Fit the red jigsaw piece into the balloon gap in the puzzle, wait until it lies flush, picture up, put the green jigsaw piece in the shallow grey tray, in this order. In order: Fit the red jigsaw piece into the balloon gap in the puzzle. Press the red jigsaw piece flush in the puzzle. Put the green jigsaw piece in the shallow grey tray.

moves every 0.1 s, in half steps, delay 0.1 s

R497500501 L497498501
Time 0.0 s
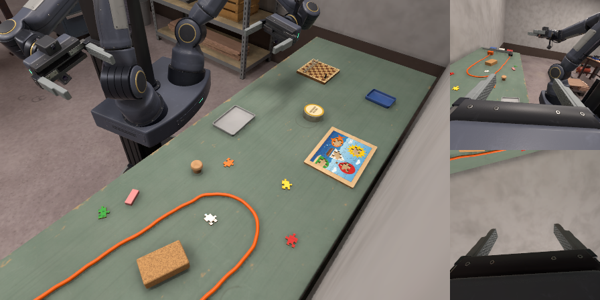C546 R435580378584507447554484583110e420547474 L529599460427507432432490573110e522562549

B502501506
B507505520
B514509539
R504498502 B519513554
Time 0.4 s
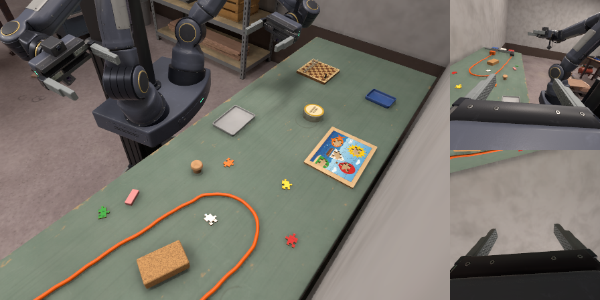C546 R441580379586507450551483585110e421547474 L532599463429507430429490570110e522562551

B521515561
B521515562
B519513555
B514509540
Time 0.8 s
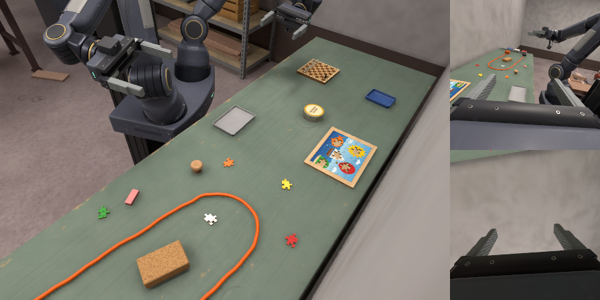C546 R472580384593507465536484592110e435547474 L547599482442507419419490557110e522562567

B507505522
hold
hold
L499500499
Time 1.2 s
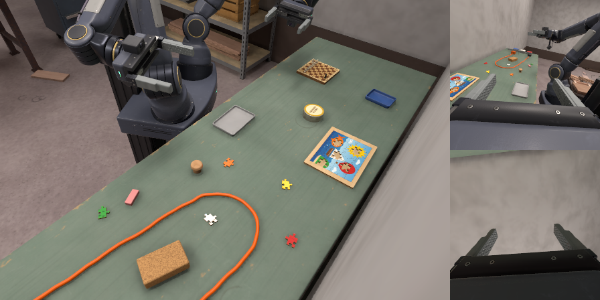C546 R481579387595507470530484594110e441547475 L550599489447507416416490553110e520562574

hold
hold
hold
R511514488493498510500
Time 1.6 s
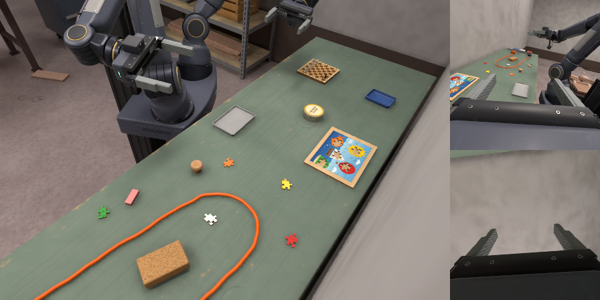C546 R481580386595507470530484594110e441547475 L551599489446507416416490553110e521562574

R527528476488494522500
R544544461482490535500
R552552452479488541500
R560562446475488548500
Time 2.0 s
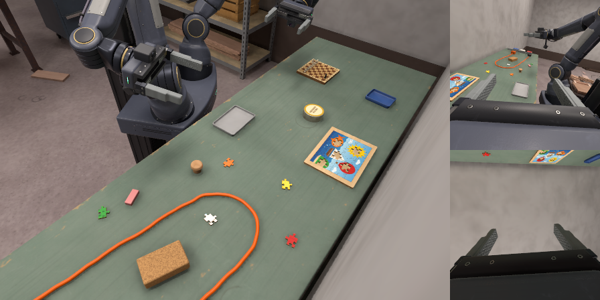C546 R488586381594521474527498596110e441546470 L550599489447507416416490553110e521562574

R561564445474488549500
R560564444472486551500
R561566442474482552500
R561566439475480553500
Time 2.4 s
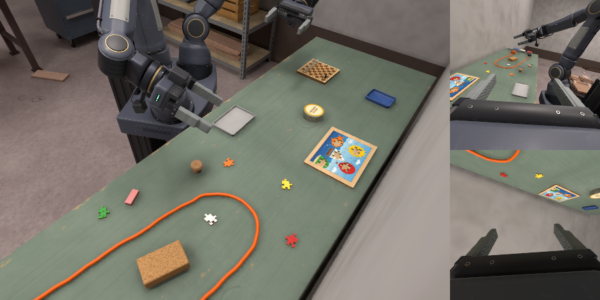C546 R500599369585548477514523596110e442543457 L551599489447507416416490553110e521562574

R560566441477478552460
R557564444479474549460
R556564445484470547460
R557564444485468546500
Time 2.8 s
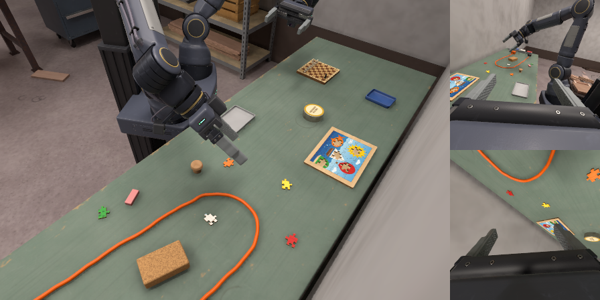C546 R513613358566572481485537592103e444543439 L551599489447507416416490553110e520562574

R559564445488466546460
R557562447489464544463
R556564445492462544500
R556564445495460544500
